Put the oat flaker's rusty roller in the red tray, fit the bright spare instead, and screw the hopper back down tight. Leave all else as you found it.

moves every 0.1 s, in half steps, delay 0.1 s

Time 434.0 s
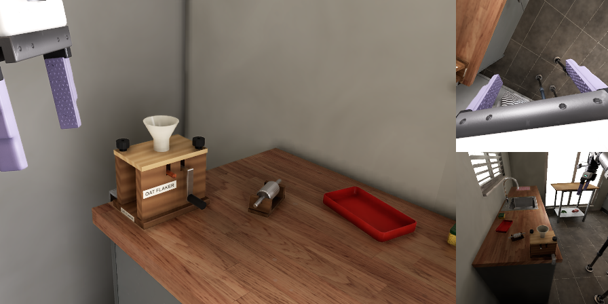C523 R459543347515599495495496400110e397521414

hold
B500499501
B501496503
B501493506
B502489510
B502485513
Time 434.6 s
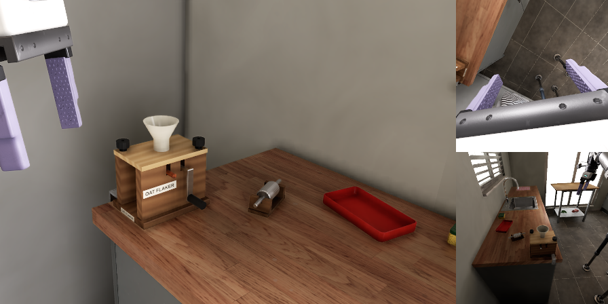C523 R459543347515599495496496400110e397521414

B503481516
B504478519
B504475522
B505472524
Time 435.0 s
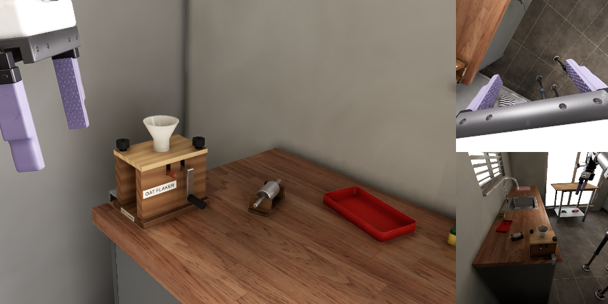C523 R462543347515599496501496400110e397521411

B505469527
B506466529
B506463532
B507461534
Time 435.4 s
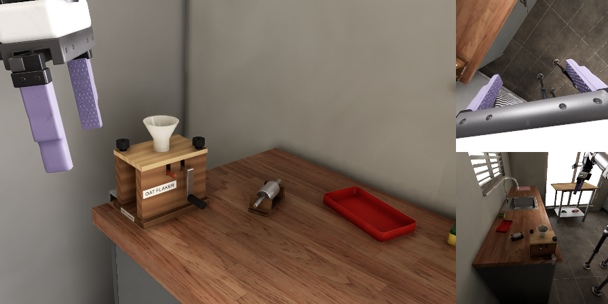C523 R467543347515599497508496400110e397521406

B508459535
B508458536
B508457538
B508456539
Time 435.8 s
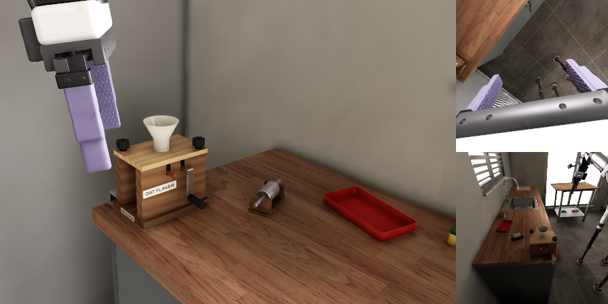C523 R474543348515599499518496402110e398521400

B508454540
B509454540
B509453540
B509454540
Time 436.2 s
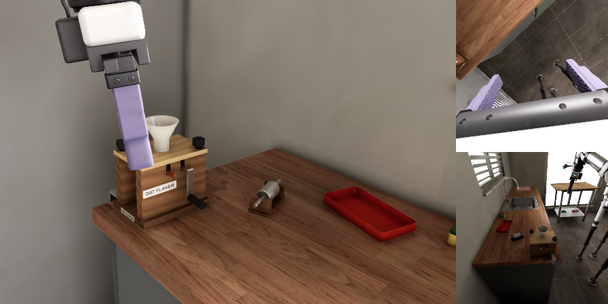C523 R481543350516599500530496405110e400521393

B508454540
B508455539
B508456538
B508458537
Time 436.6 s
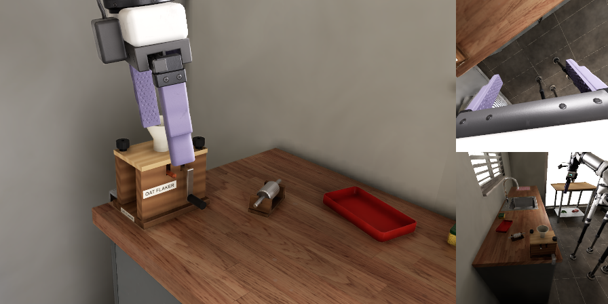C523 R488543353515599502541496409110e402521386

B508459536
B507461534
B506463532
B506465530
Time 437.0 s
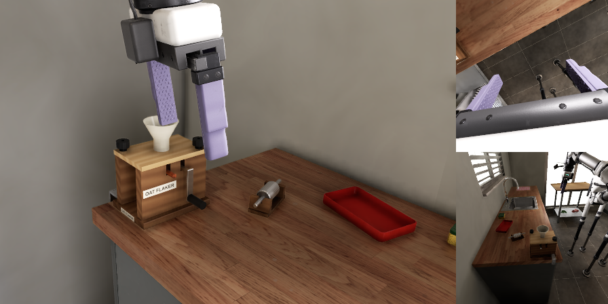C523 R493543357515599504550496413110e405521381

B506468528
B505471525
B504474522
B504477520
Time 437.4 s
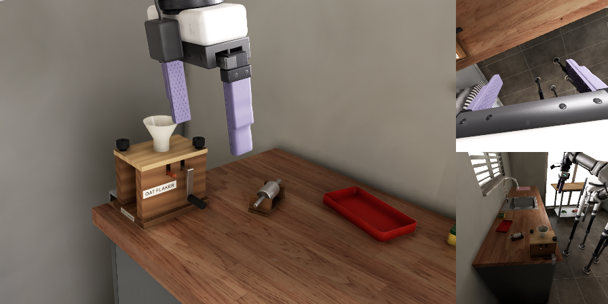C523 R498543360515599505557496418110e408521376

B503481517
B503484514
B502488511
B501491508
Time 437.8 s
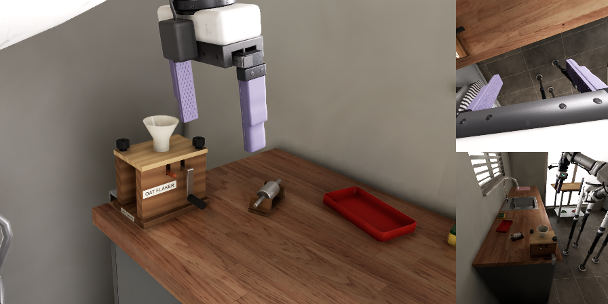C523 R500543362514599506561496421110e410521374

B500495504
hold
hold
hold
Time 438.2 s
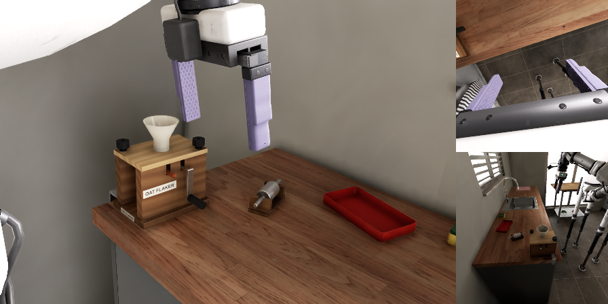C523 R501543362514599506562496422110e410521373

R493506517503496495460
R482512537507492489460
R466520562516488483460
R456526582523482479500
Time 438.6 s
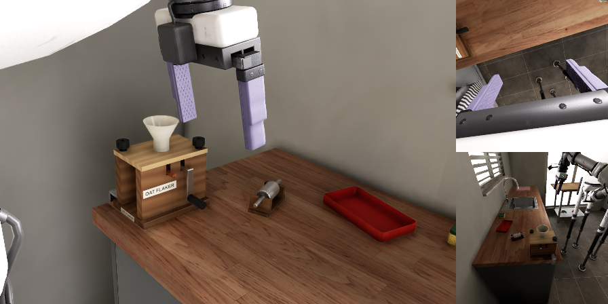C523 R499544366518598509564495423110e407524372

R448532599529478477500
R443534609534476480460
R438534613540476486460
R435532611543474491463
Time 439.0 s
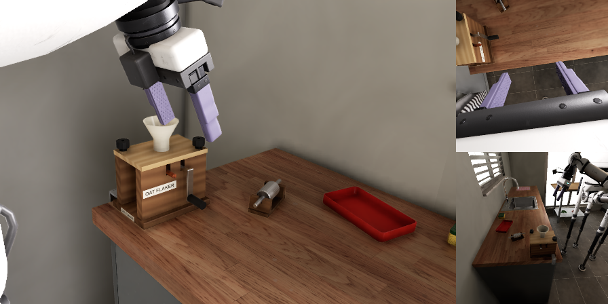C523 R489550385530591530574498433071e391538366

R435530611545472497500
R435530609544470501500
R438528598542472506500e473536473
R446524583536476508500e484526482
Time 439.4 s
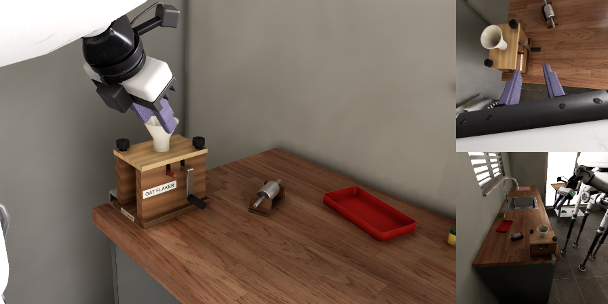C523 R476557409524575561585513450034e380548357

R462516561526482509500
R474510539517488507500
R487504519
R496502507502498501500
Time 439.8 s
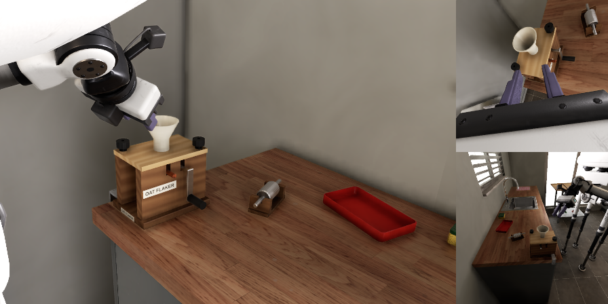C523 R468561422512563577590526465034e377552354

R501500502
hold
R500500500499502502500
R495500506496516520500
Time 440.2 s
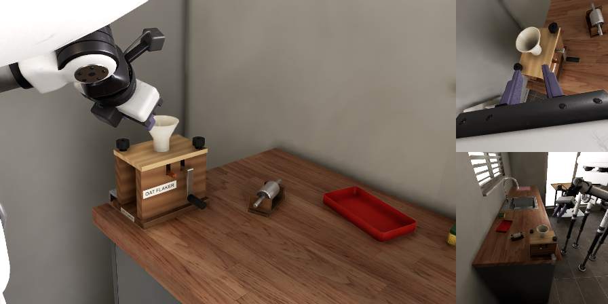C523 R467561423511562578590527466034e377552354

R491502513491532540500
R485504519485552561500
R482502524480566573500
R479502527477576576500
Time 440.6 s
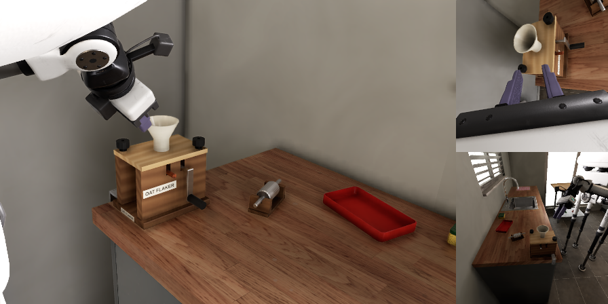C523 R465561426509569572571546447034e378545353

R478504525476582572500
R478504525474586566500e520474517
R478504525475590562500e524484524
R480508525475594556500
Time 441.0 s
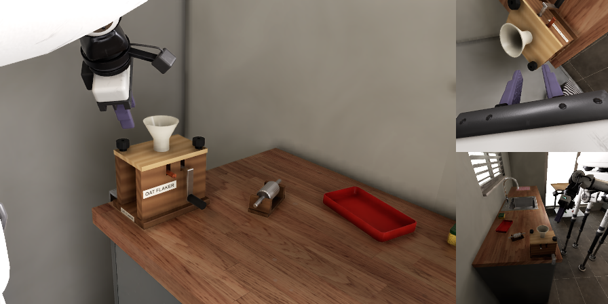C523 R461562431506583555502555416034e381536355

R480510523474596552500
R482510522474600545500
R484512524472602540500
R488516522472604533500
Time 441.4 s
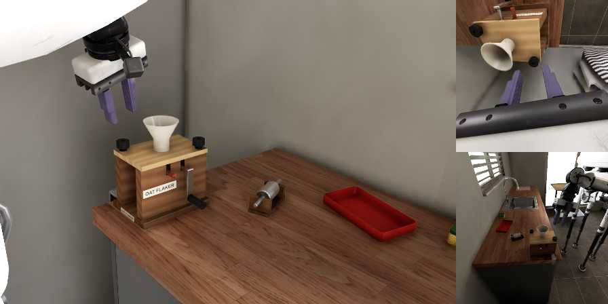C523 R457564436503594535431527433034e387534361

R492518521473604527500
R498520521473606521500
R502522520473602514500e547496538
R503520518478584509500e543492531
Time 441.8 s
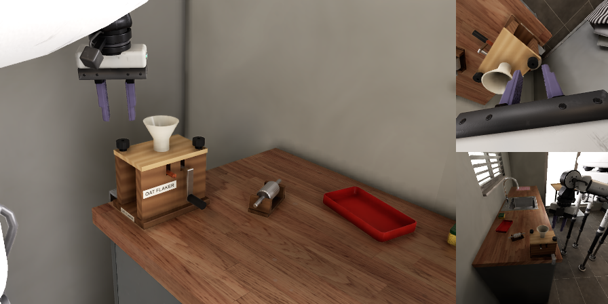C523 R455567441501599513400502497034e395536369

R502512512485560505500e529498521
R502506506492534500500
hold
hold
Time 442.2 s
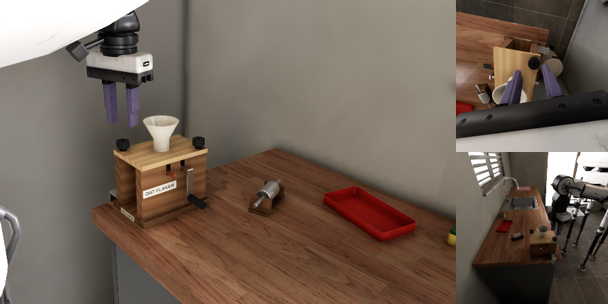C523 R455570444500600500409500542034e402535374

R500500500
R500502500
R499516502
R495530504
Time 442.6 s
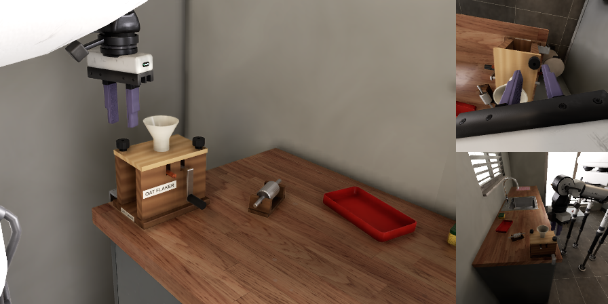C523 R455571444501600500410500543034e402536374

R495540504
R497542503
R499536502
R500530500
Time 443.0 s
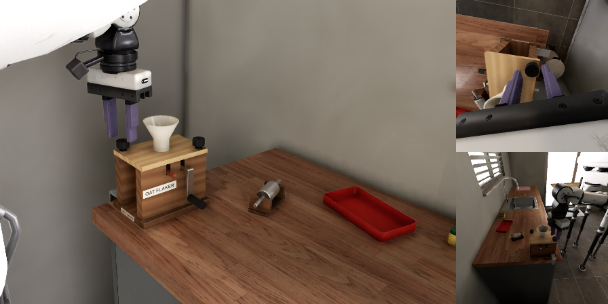C523 R455579445501600500410500543034e400539374

R500516500
hold
hold
R500500500500500500466
hold
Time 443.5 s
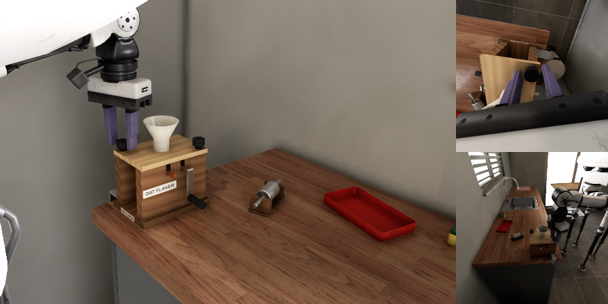C523 R454582445501600500410500543034e399541374

hold
hold
hold
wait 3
R500500500499450502500
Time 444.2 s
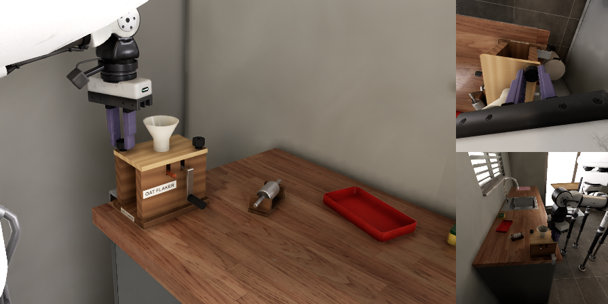C523 R455582445501600500410500543022e399541374

R500500500499400502500
R500500500499378502500
R498500501499376502500
R498500501498376501500
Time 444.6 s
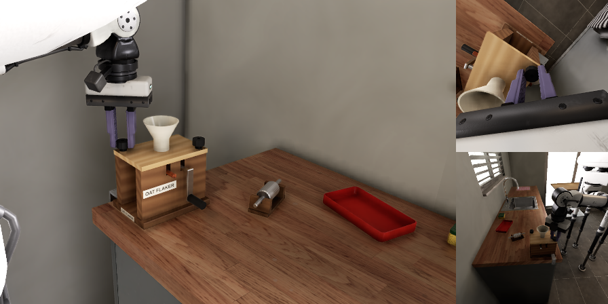C523 R455582445501600501401501488022e399539373

R500500500498376501500
R500500500496376501500
R500500500496376501500
R500500500496376501500
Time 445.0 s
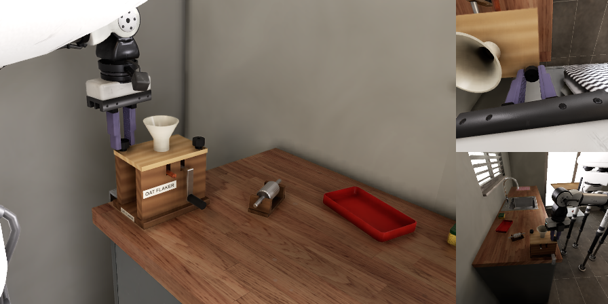C523 R455582445500600501447501415022e399536372

R500498500496376501500
R500498500496376499500
R500498500496376499500
R500498500496376499500
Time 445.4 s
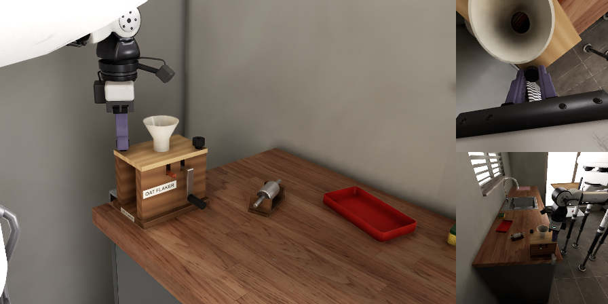C523 R454582445500600501533501405022e400532371

R500498500498376499500
R500498500498376499500e504496501
R500498500498376499500
R501498502498376499500e504494501
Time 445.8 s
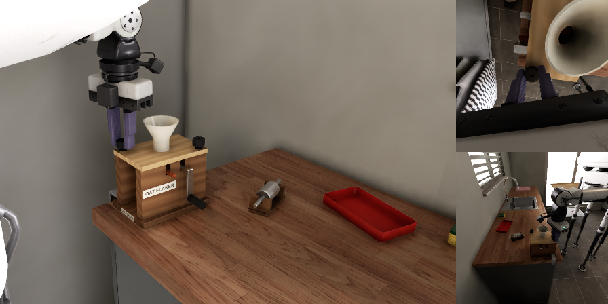C523 R454582445499600501594501466022e401528371

R500498500498376499500e499506502
R501498502499376498500
R500498500499376498500e498506501
R501498502499376498500e498508501
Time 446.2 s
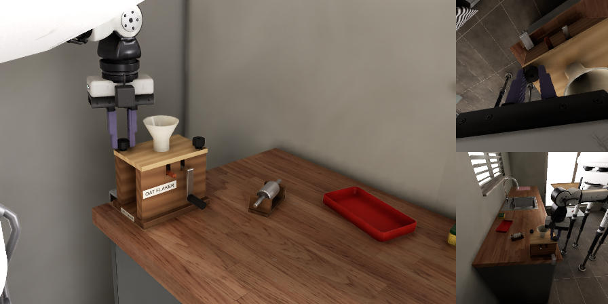C523 R454582445499600500585501552022e402527371

R501498502499376498500
R501498502499376498500e498502499
R501498502499382498500e496506499
R501498502502410499500
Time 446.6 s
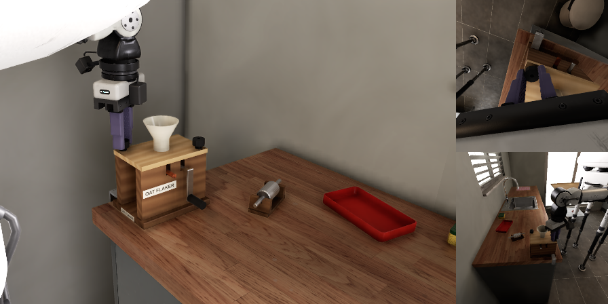C523 R454582445499600500513500599022e402528371

R501498502502444499512
R501498502502474499500
R501498502502490499500
hold
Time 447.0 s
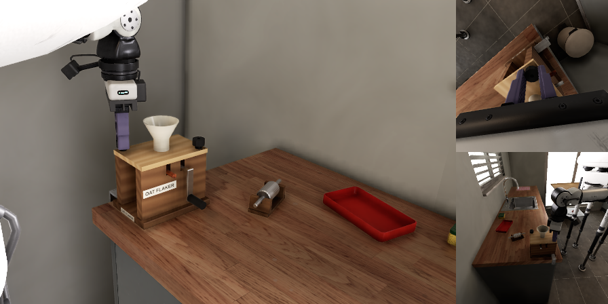C523 R454582445500600500467500594022e402527371

hold
hold
hold
hold
hold
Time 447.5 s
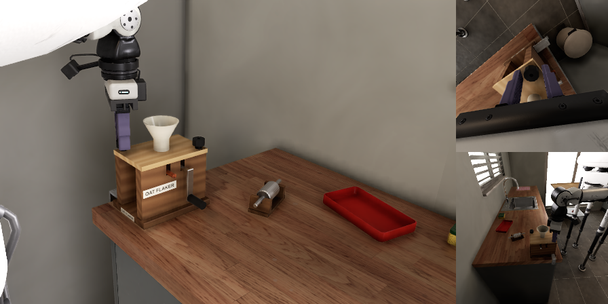C523 R454581445500600500466500594034e402527370

R500500500500550500500
R500500500500600500500
R500502500500622500500
R500500500500622500500
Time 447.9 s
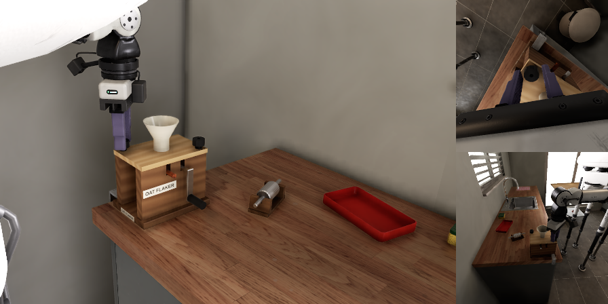C523 R454581445500600500511500599034e401529371

R499500498500624500500
R500500500499624498500
R500500500499624498500
R500500500500624500500
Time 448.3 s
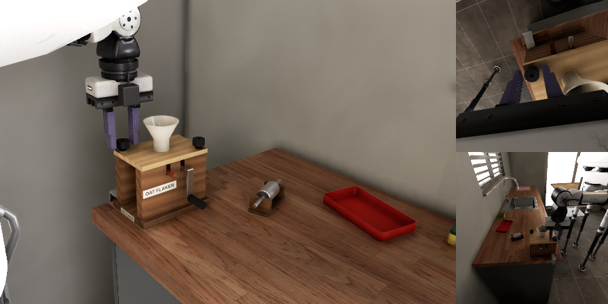C523 R454581445500600500584500554034e400533372

R500500500502624499500
R500502500500624500500
R500500500500624500500
R500500500499624498500
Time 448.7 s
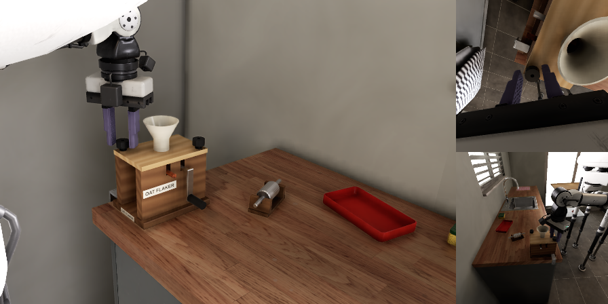C523 R454581445500600500595500468034e400537373

R500500500499624498500
R500500500501624498500
R500500500502624499500e499494498
R500500500500624500500
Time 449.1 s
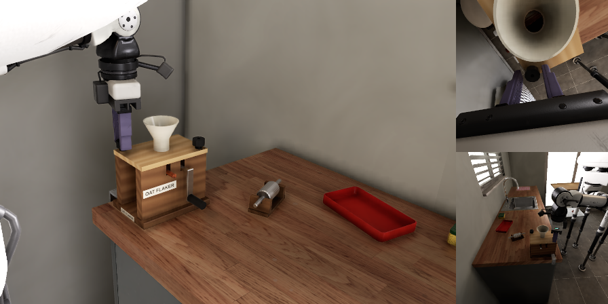C523 R455581445501600500535500406034e400540374

R500500500500624500500
R500502500499624498500
R500500500500624500500
R500498500502624499500e501484498
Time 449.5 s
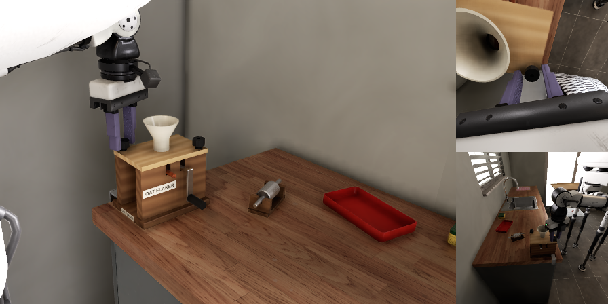C523 R454582445500600500449500414034e400541374

R502500499502624499500
R498500501500624500500
R500502500499624498500
R500500500499618498500
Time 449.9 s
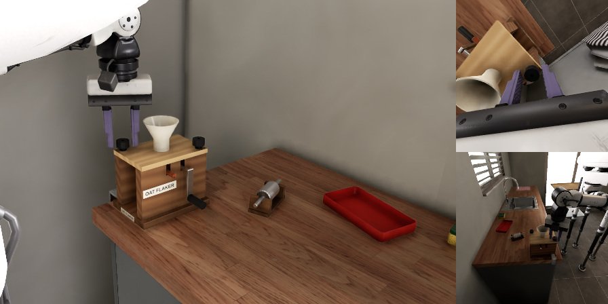C523 R454581445500600500401500486034e400540374

R500498500500588500500
R500500500500554500466
R500502500500526500500
R500500500500510500500
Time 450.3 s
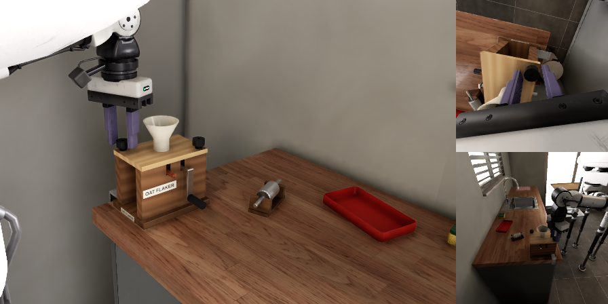C523 R455581445500600500409500541034e400542375

hold
R500500500
hold
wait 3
R498500501501450502500
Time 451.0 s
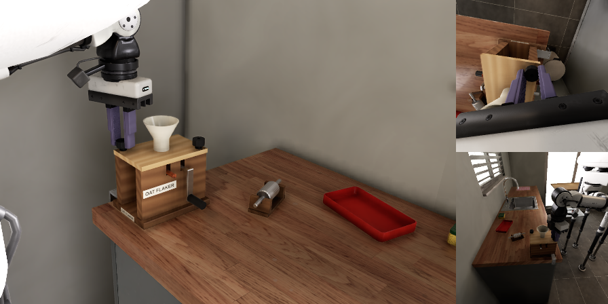C523 R455581445500600500410500543022e400542375

R498500501501402502500
R500500500501378502500
R500500500499376502500
R500500500499376502500
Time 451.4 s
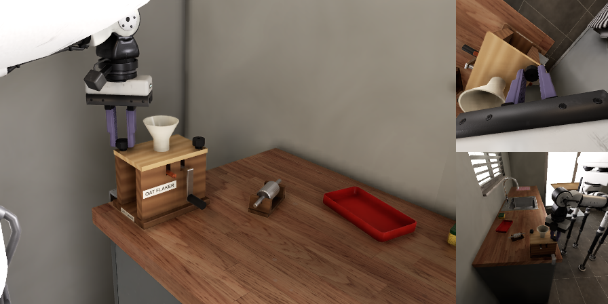C523 R455581445501600500401501488022e400541374

R500500500499376502500
R500500500499376502500
R500500500497376503500
R500500500496376501500
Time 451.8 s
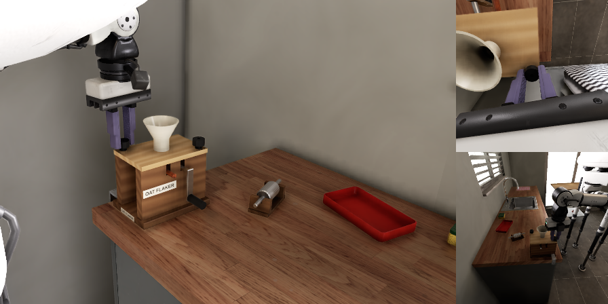C523 R454581445501600501447501415022e399537373

R500500500496376501500
R500500500496376501500
R501500502496376501500
R502500501496376499500
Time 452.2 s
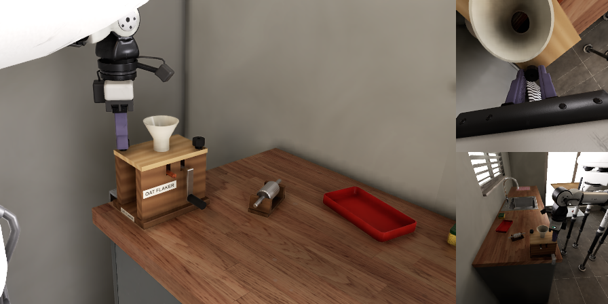C523 R454581445500600502533502405022e400533372

R502500501496376499500
R502500501496376499500
R501500502497376497500e506488500
R501500502497376497500e503500503
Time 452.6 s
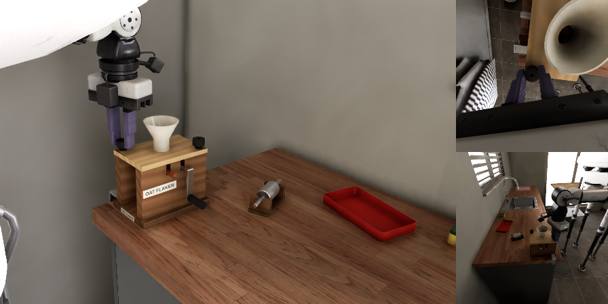C523 R454581445499600501594501466022e401528371

R501500502497376497500
R501500502499376496500e501504502
R501500502499374496500e499508502
R501500502499374498500
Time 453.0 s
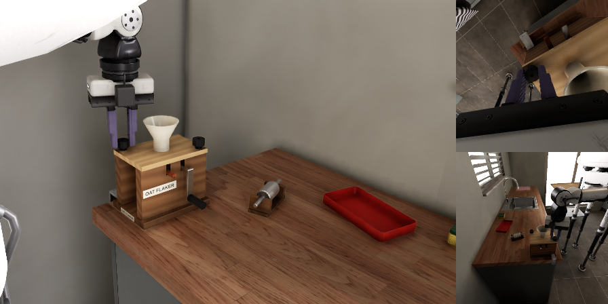C523 R454581445499600500586501552022e402527371

R501500502499376498500e496508501
R501500502501376498500
R501500502501382498500
R501500502501412498500
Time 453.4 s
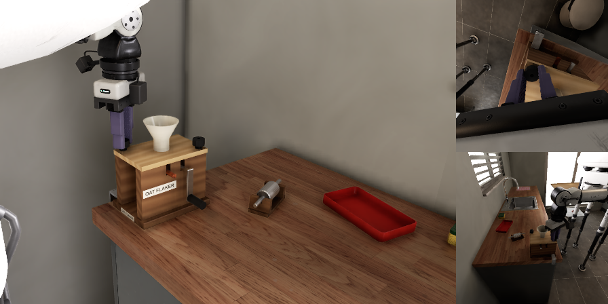C523 R455581445499600500513501599022e402528371

R501500502502446499512
R501500502502474499500
R500500500502490499500
hold
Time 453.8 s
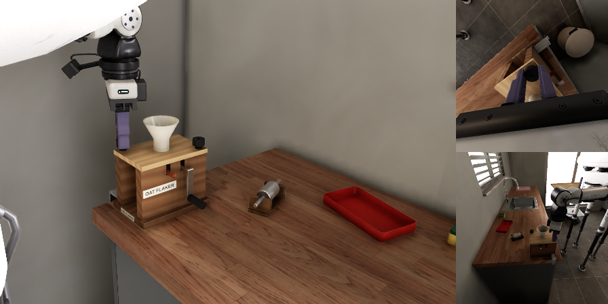C523 R454581445500600499468500595022e403525370

hold
hold
hold
hold
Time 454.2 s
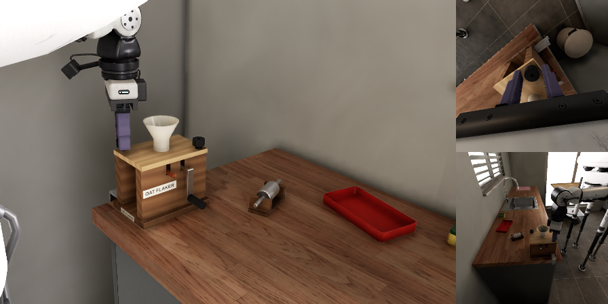C523 R455581445500600500467500594034e403525370

R500500500499548498500
R500502500499598498500
R498502501500622500500
R500500500500624500500
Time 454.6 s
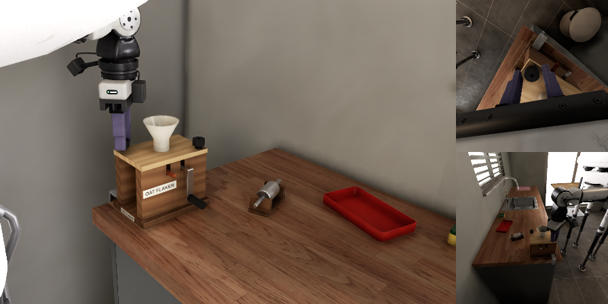C523 R454581445500600500511500599034e402527370

R500500500502624499500
R500500500502624499500
R498500501500624500500
R500500500500624500500
